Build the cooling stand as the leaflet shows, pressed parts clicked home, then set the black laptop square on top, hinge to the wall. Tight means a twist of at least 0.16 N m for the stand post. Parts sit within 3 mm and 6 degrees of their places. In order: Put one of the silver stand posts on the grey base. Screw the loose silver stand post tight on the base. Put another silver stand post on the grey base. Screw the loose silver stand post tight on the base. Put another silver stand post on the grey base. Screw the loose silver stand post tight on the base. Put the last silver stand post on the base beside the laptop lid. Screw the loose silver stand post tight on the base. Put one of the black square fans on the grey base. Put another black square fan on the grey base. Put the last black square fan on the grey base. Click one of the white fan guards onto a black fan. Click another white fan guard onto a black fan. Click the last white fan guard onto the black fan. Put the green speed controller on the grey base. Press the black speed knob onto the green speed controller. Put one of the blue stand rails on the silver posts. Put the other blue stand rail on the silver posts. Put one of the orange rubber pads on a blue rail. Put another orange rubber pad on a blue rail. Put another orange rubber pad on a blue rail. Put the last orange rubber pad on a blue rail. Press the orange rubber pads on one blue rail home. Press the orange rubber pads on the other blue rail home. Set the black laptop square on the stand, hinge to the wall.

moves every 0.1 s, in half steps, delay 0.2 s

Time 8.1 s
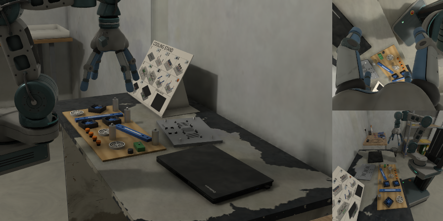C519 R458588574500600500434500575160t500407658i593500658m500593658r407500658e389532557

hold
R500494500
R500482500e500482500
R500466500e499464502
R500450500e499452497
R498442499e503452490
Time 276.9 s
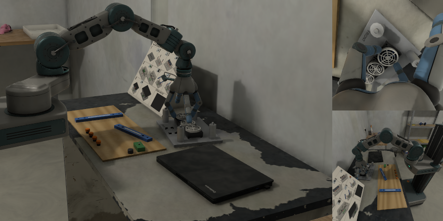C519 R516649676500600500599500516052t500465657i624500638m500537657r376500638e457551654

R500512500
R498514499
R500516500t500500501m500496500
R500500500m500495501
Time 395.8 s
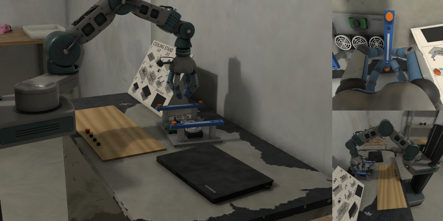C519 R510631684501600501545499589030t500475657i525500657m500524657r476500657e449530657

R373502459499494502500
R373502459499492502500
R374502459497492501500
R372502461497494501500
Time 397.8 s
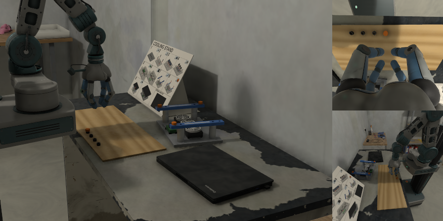C519 R433633660500600500533500595032t500475657i526500658m500525657r475500657e390512641

B471500500
B483500500
hold
hold
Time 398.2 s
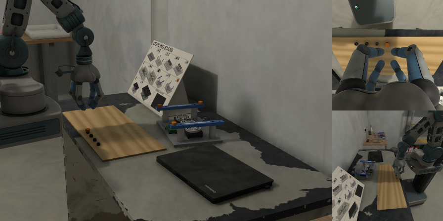C519 R423632653501600500533499595032t500475657i526500658m500525657r475500657e381512635

hold
hold
R501506498
R499512497
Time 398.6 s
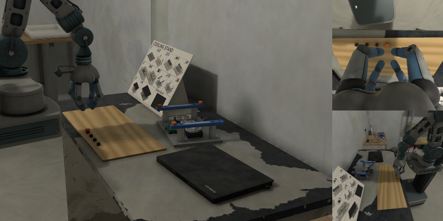C519 R423632654501600500533500595032t500475657i526500658m500525657r475500657e381512635

R499512497
R499510497500498500500
Re501508498
hold
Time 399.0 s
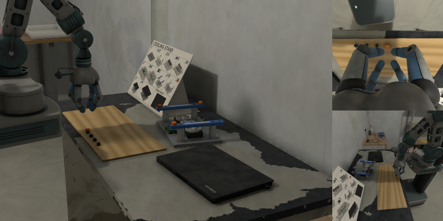C519 R423635653501600500532500595032t500475657i526500658m500525657r475500657e383512636

hold
hold
hold
hold
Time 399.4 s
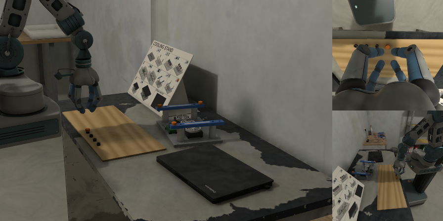C519 R423635653500600500532500595032t500475657i526500658m500525657r475500657e382513635

R500514500
R502532501e524516510
R504554501499500502500e539528515
R503568499e554536522
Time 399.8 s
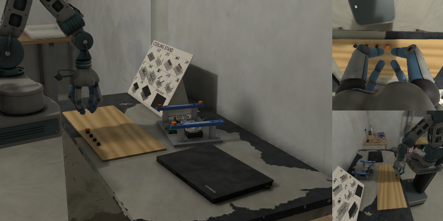C519 R423638653500600500532500595032t500475657i526500658m500525657r475500657e385514636

R503570499e557534525
R502562501e550534522
R500544500e533524515
R498526499e523514512
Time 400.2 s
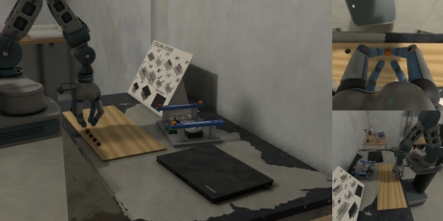C519 R424652653499600499532501595032t500475657i526500658m500525657r475500657e396522641

R498512499e511504506
Re502502501
hold
hold
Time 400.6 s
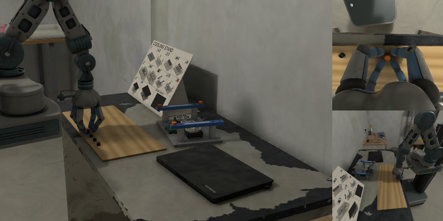C519 R423656653500600500532501595032t500475657i526500658m500525657r475500657e399524642

hold
Rt500511500i488500500m500488500r511500500
hold
Rt500506500i494500500m500494500r506500500
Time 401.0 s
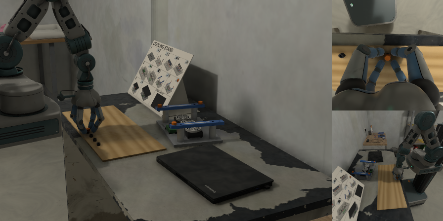C519 R423656653500600500532500595028t500477657i524500658m500524657r476500657e399524642

Rt500503498i494500497m500494497r506500498
Rt500507496i489500494m500489494r510500495
Rt500510495i485500492m500485492r515500492
Rt500509496
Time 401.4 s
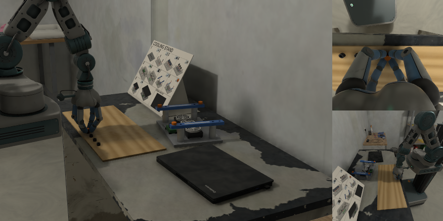C519 R423656653500600500532500595014t500484657i516500657m500517657r483500657e399524642

hold
Rt500508496r513500493
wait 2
R500478500
R504450499
